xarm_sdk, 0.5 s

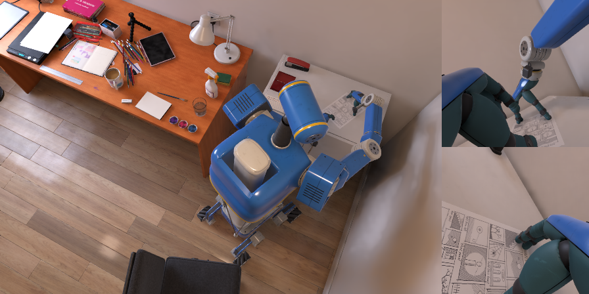R 713 15 814, 1 0 -100, 53 85 1, 96, tips 15 -12 123, 21 106 124, 4 106 125. L 475 -4 899, 66 -26 -71, -75 -18 -63, 25, tips 15 -19 124, 15 -74 125, 6 -44 74. Base. Camera -474 -287 2389, 25 33 -91, 78 -63 -1
right.set_servo_cartesian([713.1, 15.4, 813.7, 179.6, 0.3, 147.8])
right.set_gripper_position(850)
right.move_thumb(15.1, -12.1, 123.1)
right.move_index(21.2, 105.7, 124.2)
right.move_middle(3.9, 106.3, 125.0)
left.set_servo_cartesian([475.1, -3.7, 899.2, -138.2, -18.6, -92.4])
left.set_gripper_position(217)
left.move_thumb(15.2, -19.3, 124.4)
left.move_index(15.3, -74.1, 125.3)
left.move_middle(6.3, -43.7, 73.9)
base.move(0.0, 0.0, 0.0)

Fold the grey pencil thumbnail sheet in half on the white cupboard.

right.set_servo_cartesian([712.9, 14.4, 810.7, 180.1, 0.2, 147.8])
right.move_thumb(15.0, -12.0, 123.1)
right.move_index(21.2, 105.6, 124.3)
right.move_middle(4.0, 106.3, 125.3)
left.set_servo_cartesian([431.3, -39.2, 852.5, -126.1, -22.6, -95.9])
left.set_gripper_position(216)
left.move_thumb(15.4, -19.4, 124.4)
left.move_index(15.3, -74.3, 125.3)
left.move_middle(6.2, -43.6, 73.6)
base.move(-0.1, 0.0, 0.0)
